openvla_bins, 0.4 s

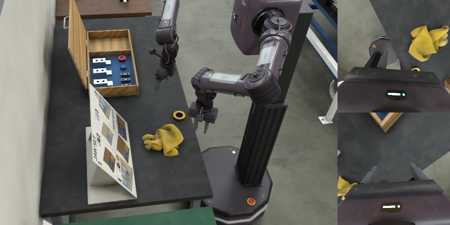R -34 -145 1925, -20 64 74, 46 -60 65, 90. L 135 69 1665, -4 72 69, -93 -28 23, 32. Base. Camera 1348, 5 -72 -70

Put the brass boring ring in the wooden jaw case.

175 173 85 128 133 132 210 128 128 128 128 128 128 74 128 128 128
